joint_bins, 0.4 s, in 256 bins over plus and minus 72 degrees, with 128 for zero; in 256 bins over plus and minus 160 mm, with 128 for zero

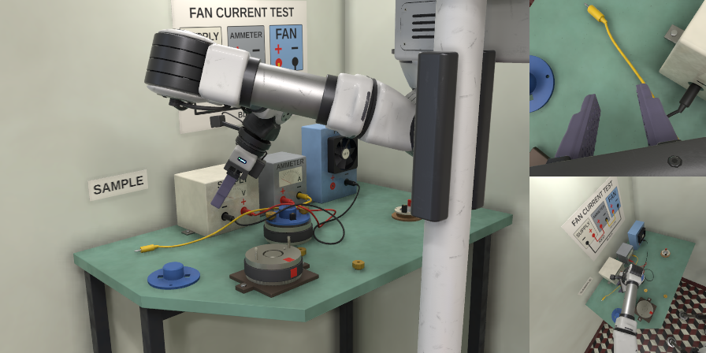R joints -56 106 99 123 111 88 62, 723 56 109, 36 39 -85, 74 -67 0, 36. Torso joints 619. Base. Camera -249 675 435, 77 -59 -24, -61 -79 -3

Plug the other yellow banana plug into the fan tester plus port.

124 124 134 110 131 128 128 94 127 128 128 128
